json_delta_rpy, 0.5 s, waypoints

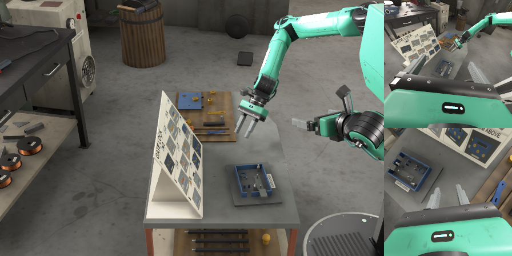R 566 -177 98, 51 39 -77, 58 -82 -3, 41. L 497 284 449, 25 -89 -37, -97 -26 -4, 110. Base. Camera 996 1310 1152, -13 -82 -56, -99 16 -1

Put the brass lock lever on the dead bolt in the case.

{"right": {"position": {"x": 4.2, "y": -90.5, "z": -0.4}, "rotation": {"roll": -35.3, "pitch": -8.6, "yaw": 38.0}}, "left": {"position": {"x": 0.1, "y": -0.2, "z": 0.1}}, "base": {"forward": 0.1, "left": -0.2, "turn_left": 0.0}}
